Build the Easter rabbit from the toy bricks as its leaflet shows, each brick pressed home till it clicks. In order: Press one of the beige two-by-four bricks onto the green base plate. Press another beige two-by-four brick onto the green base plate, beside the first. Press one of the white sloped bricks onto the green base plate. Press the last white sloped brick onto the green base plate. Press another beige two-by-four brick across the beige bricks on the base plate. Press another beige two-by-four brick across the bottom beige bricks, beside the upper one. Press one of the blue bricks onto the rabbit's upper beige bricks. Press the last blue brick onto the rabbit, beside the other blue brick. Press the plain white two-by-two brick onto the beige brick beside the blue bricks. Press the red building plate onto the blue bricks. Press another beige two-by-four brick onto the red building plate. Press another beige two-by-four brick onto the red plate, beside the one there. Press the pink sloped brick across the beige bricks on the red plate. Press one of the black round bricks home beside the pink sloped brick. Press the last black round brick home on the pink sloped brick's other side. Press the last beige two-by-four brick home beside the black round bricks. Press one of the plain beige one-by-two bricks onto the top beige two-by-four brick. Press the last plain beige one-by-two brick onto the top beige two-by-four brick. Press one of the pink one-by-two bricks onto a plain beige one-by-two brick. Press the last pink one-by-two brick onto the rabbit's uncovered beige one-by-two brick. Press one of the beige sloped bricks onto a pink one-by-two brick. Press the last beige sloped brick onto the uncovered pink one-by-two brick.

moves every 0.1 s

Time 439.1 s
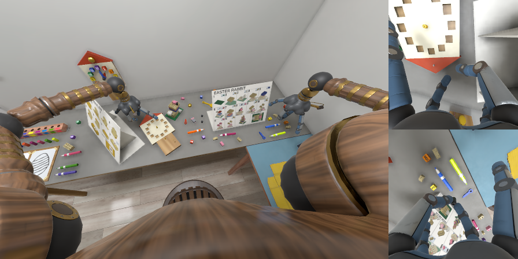C561 R639672369501600501411501455011t500485679i621500675m500515679r385500677e669566275 L398689379500600500485500401024t500522679i646500658m500478679r354500658e349586292

R449486487499489501500
R447490491499489501500
R447493494499489501500e496497521
R446495497499489501500e494498528
R446497499499489501500e492501532
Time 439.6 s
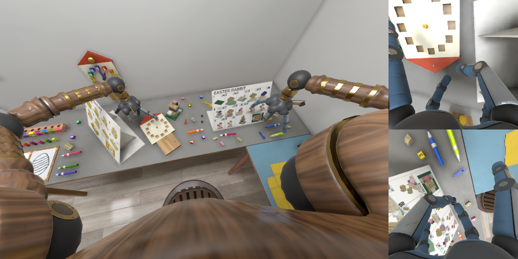C561 R610667365500600500422500437011t500485679i621500675m500515679r385500677e667563282 L398689379500600500485500401024t500522679i646500658m500478679r354500658e350586292

R446498501500489501500
R446499501500489501500
R446499501500489501500
R447499502500489500500e483507541
R447499502500489500500e480505543
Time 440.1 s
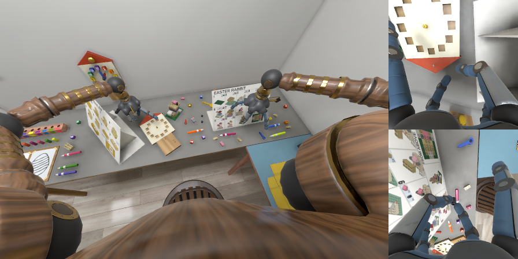C561 R581668366501600500438500422011t500485679i621500675m500515679r385500677e660566302 L398689379500600500485500401024t500522679i646500658m500478679r354500658e350586292

R446500502500489501500e477507543
R446500501500489501500e474509543
R447499501500489501500e471507543
R447499502500490501500
R447499502500492500500
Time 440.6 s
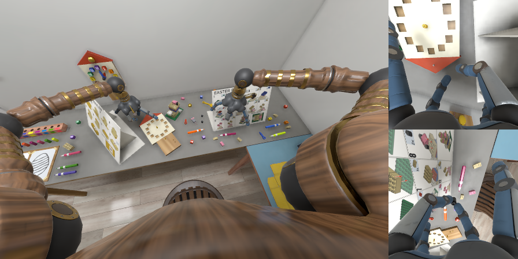C561 R554667367500600499454499411011t500485679i621500675m500515679r385500677e645569325 L399689379500600500485500401024t500522679i646500658m500478679r354500658e350586291

R447500501500495500500
R447499501
R447499502501499501500e460508535
R447499502e456507534
R447500501e455509531
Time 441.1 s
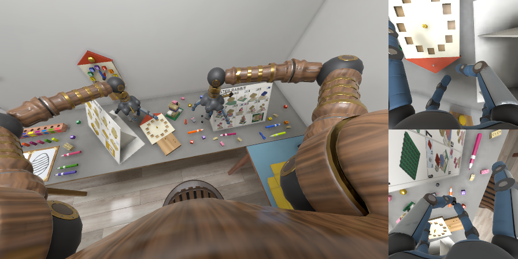C561 R521668367500600499458499409011t500485679i621500675m500515679r385500677e623573345 L399689378500600500485500401024t500522679i646500658m500478679r354500658e350586291

R448500503e454510528
R449499506e452507526
R449500510e452507523
R450501514e451508520
R452501518e451507517
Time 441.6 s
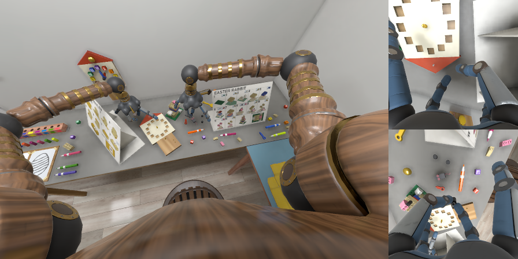C561 R493668373500600499458499409011t500485679i621500675m500515679r385500677e597577358 L399689378500600500485500401024t500522679i646500658m500478679r354500658e350586291

R455501523e452506514
R459502529e455505511
R462503534e455504509
R467503539
R472503542
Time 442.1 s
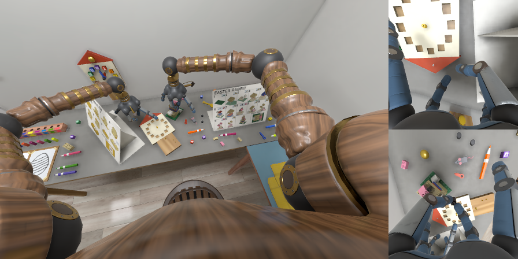C561 R470670391500600498458499409011t500485679i621500675m500515679r385500677e571579363 L399689378500600500486500401024t500522679i646500658m500478679r354500658e350586291

R476503541
R480504538e462504501
R483504534e464502500
R485504530e465504499
R487506525e469506497
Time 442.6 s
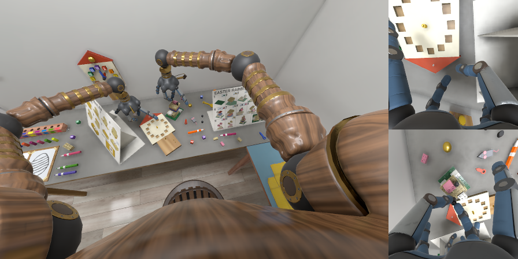C561 R458673410500600498458498409011t500485679i621500675m500515679r385500677e551581363 L399689378500600500485500401024t500522679i646500658m500478679r354500658e350586291

R491508521
R496510514
R500512506
R502509501
hold
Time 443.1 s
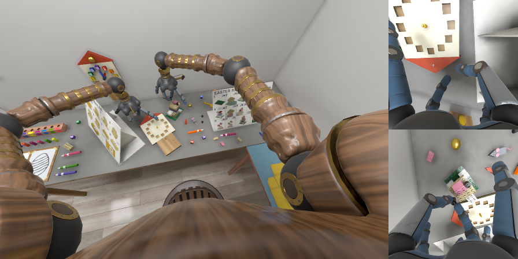C561 R456679415500600499458499409011t500485679i621500675m500515679r385500677e543585362 L399689378500600500485500401024t500522679i646500658m500478679r354500658e351586291

R502500499
hold
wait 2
R502499499
R503499499
R503499499
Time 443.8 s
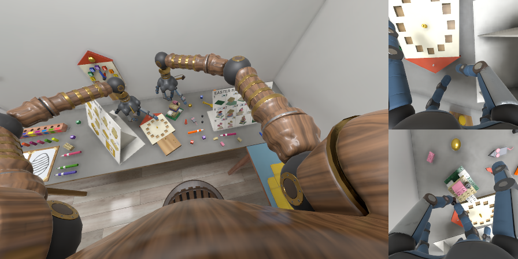C561 R456679415500600500458499409011t500485679i621500675m500515679r385500677e544585362 L399689378500600500485500401024t500522679i646500658m500478679r354500658e351586291

hold
hold
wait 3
R502503499
R503507498
R503509497
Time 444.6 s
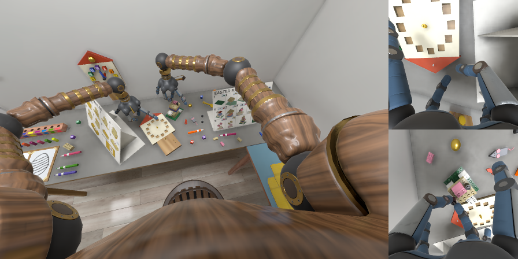C561 R456681415500600499458499409011t500485679i621500675m500515679r385500677e544586362 L399689378500600500485500401024t500522679i646500658m500478679r354500658e351586291

R503508498
R503506498
R503504498
R502503498
R501502499499500500500
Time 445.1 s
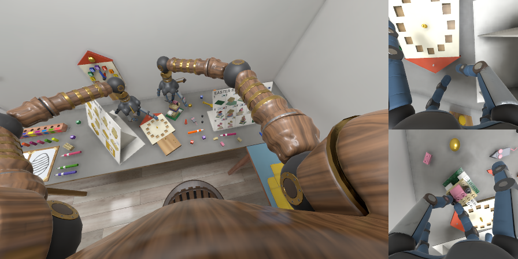C561 R457685414500600500458499409011t500485679i621500675m500515679r385500677e545589361 L399689378500600500485500401024t500522679i646500658m500478679r354500658e351586291

R501502499
R501502498
R501502498
R502502498
R502502499
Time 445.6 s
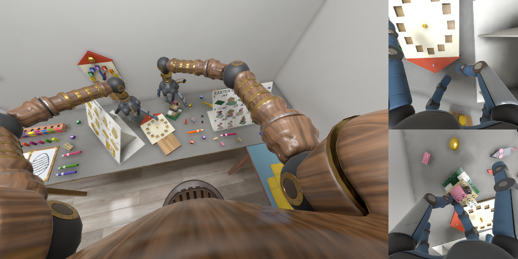C561 R457686414500600499458499409010t500486678i621500675m500515679r385500677e544589361 L399689378500600500485500401024t500522679i646500658m500478679r354500658e351586291

R501503499
hold
hold
hold
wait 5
R502498498t500506497i499500500m500490495
